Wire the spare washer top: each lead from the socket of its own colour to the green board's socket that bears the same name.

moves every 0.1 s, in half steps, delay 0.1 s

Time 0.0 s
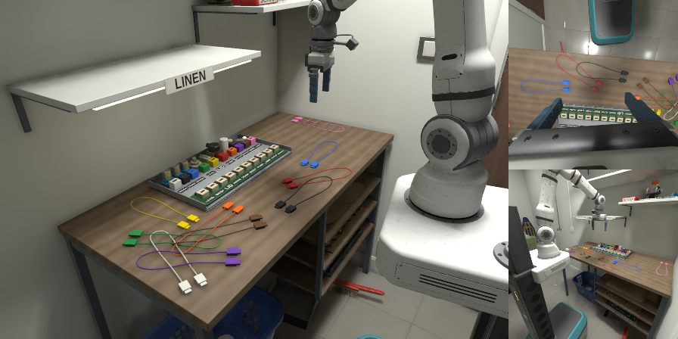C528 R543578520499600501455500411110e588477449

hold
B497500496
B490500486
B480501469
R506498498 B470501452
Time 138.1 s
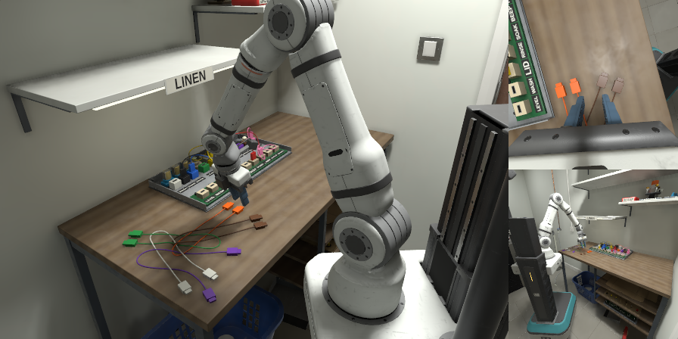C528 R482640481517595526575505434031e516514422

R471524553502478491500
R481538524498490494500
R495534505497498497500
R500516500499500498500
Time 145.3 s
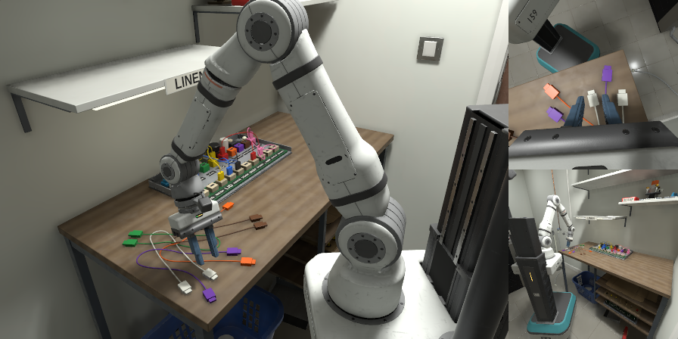C528 R464645418521594474422500437030e502516411

hold
hold
hold
R499506502500494500500
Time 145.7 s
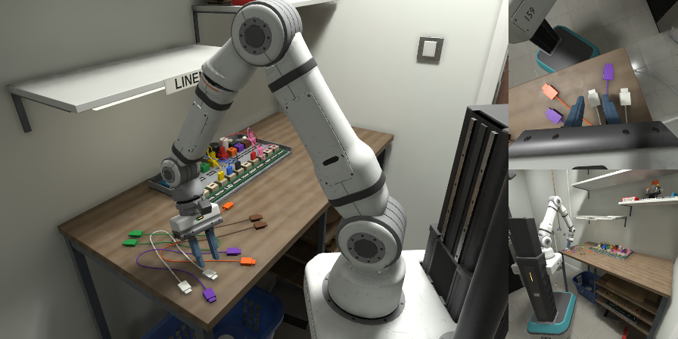C528 R464646418521594473422500438030e502517411

R499514502500488500500
R499518502500484500500
R499516502500482500500
R499514504500482500500
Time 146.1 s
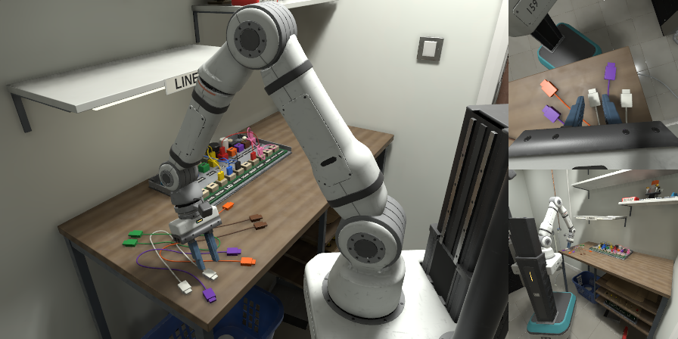C528 R464649419524594475428500431030e499519412

R499518502500484500500
R501528502500490500500
R501532502
R500522500500498500500
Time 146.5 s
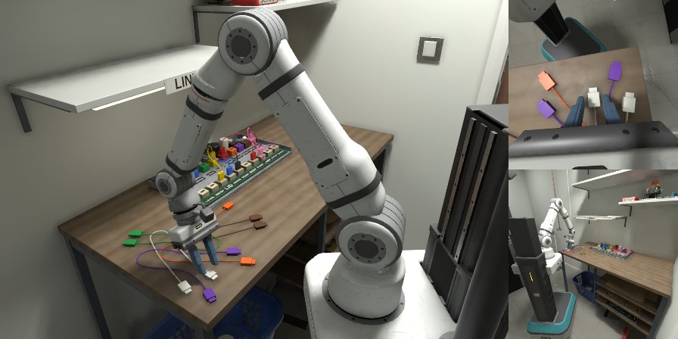C528 R464654419526594477435500424030e494522413

R500508500
R502500499
R502500499500500500469
hold
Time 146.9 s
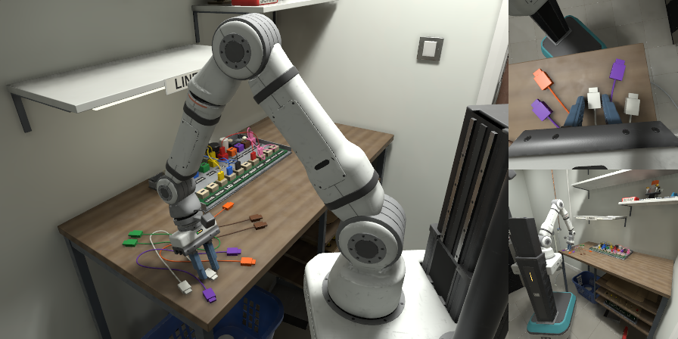C528 R464656419526594478435500424030e494522413

hold
hold
hold
hold
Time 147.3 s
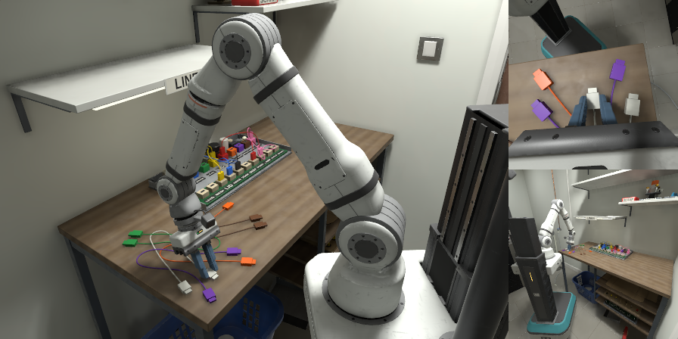C528 R464656419526594478435500424020e494522413

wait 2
R500478500502502501500
R502452499503502503500
R511428503503502505500
R520414511506502507500
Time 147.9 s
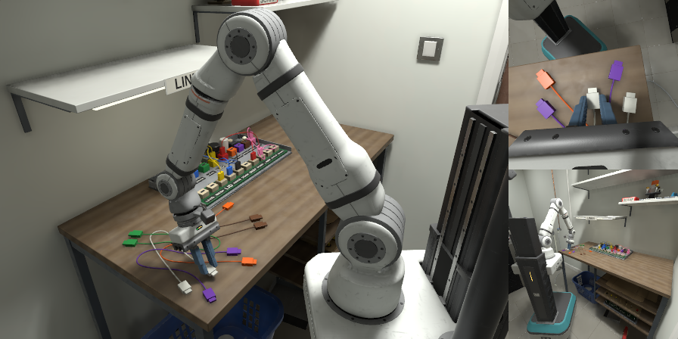C528 R464650419524595479435500424021e501517410

R531408525506500507500
R544412540506496507500
R554442564503488505500
R561478581502480501500
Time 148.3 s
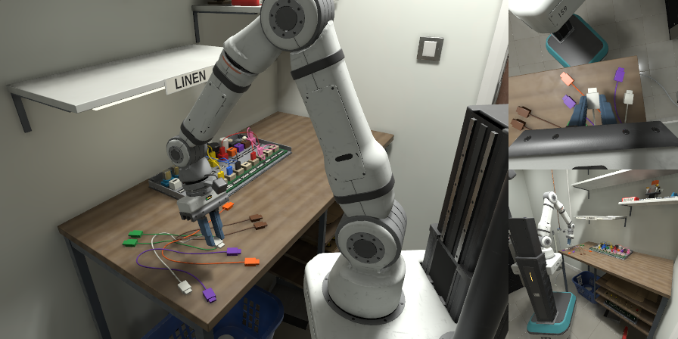C528 R471633424519597483435499424021e517509406

R555520585499478496500
R548552578498480492500
R538578566496486491500
R529588554496490491500
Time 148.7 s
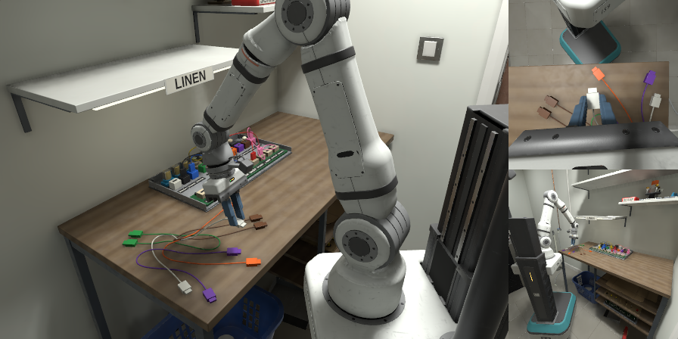C528 R484637443524596485448500415020e516512416

R520582536496492493500
R512568522498496494500
R505550511
R502534506
